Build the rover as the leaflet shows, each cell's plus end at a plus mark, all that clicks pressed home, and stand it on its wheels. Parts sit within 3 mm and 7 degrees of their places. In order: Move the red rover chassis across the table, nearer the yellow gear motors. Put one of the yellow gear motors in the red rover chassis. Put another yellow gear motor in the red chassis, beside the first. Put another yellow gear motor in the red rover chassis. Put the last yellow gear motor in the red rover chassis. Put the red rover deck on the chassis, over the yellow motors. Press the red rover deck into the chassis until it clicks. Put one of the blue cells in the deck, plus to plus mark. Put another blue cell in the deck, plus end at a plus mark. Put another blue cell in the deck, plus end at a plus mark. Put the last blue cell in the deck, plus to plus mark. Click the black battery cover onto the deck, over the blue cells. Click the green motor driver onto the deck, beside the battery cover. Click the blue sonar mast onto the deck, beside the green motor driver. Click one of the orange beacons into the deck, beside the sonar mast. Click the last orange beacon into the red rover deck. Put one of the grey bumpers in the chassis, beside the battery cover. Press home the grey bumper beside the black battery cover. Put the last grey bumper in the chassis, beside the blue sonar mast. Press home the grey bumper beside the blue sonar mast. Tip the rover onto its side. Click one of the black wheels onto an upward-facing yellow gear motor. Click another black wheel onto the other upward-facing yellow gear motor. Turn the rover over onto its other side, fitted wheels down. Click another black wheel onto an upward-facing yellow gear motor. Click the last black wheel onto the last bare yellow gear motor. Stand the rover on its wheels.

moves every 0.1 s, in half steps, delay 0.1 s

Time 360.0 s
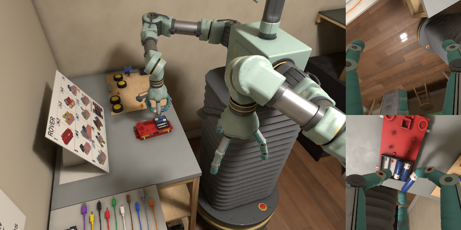C542 R477686459500600500479500598052t500467646i531516646m469516646e470611525 L531630357500600500472500596142t500582647i571459647m429459647e589597326

R518538470
hold
hold
R503500500
hold
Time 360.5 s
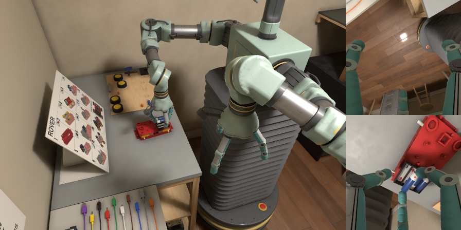C542 R479692453500600500466500594052t500467646i531516646m469516646e469614520 L531630358500600500472500596142t500582647i571459647m429459647e589597326

hold
hold
hold
R499502506
R500506507
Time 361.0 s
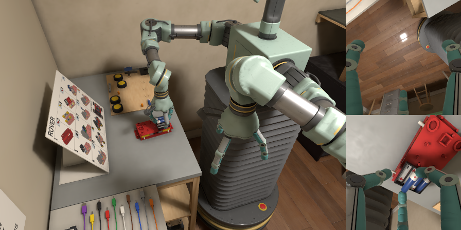C542 R479692453500600500466500594052t500467646i531516646m469516646e469614520 L531630357500600500472500596142t500582647i571459647m429459647e589597326

R500506507
R501504504
R501506504
R501510502
R501510502
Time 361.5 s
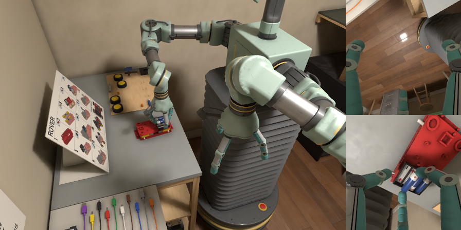C542 R479694453500600500466500594052t500467646i531516646m469516646e469615520 L531630357500600500472500596142t500582647i571459647m429459647e589597326

R501506502
hold
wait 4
R501498504
hold
hold
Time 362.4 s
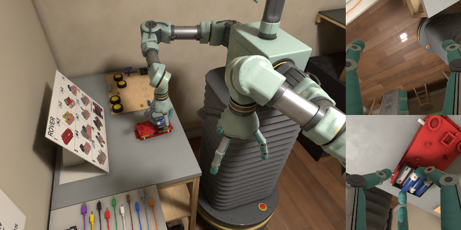C542 R479695453500600500466500594052t500467646i531516646m469516646e469616520 L531630357500600500472500596142t500582647i571459647m429459647e589597326

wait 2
Ri495499499
R503496500t500497501i499501500m501501500
Rt500494501i503503500m498503500
R504496499t500494500i503504500m497504500
R503498498t500493500i506505500m494505500
R503498498i504503500m496503500
